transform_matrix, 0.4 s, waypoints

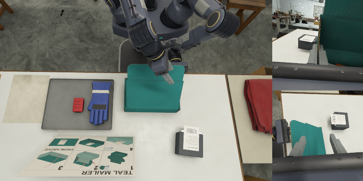R 537 43 1115, 27 55 -79, 96 -9 27, 60. L 513 126 935, 100 4 3, 4 -100 3, 2. Base. Camera 810 -113 1741, -31 3 -95, 0 100 3
right matrix: -0.075 0.959 0.273 0.537 0.830 -0.092 0.551 0.043 0.553 0.267 -0.789 1.115; gripper: 0.060
left matrix: -0.036 0.037 0.999 0.513 0.030 -0.999 0.038 0.126 0.999 0.031 0.035 0.935; gripper: 0.002
base: 0.000 0.000 0.000

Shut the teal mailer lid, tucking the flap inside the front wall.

right matrix: -0.132 0.963 0.234 0.519 0.851 -0.011 0.525 0.057 0.508 0.268 -0.818 1.080
left matrix: -0.018 0.037 0.999 0.514 0.025 -0.999 0.037 0.125 1.000 0.025 0.017 0.932; gripper: 0.000
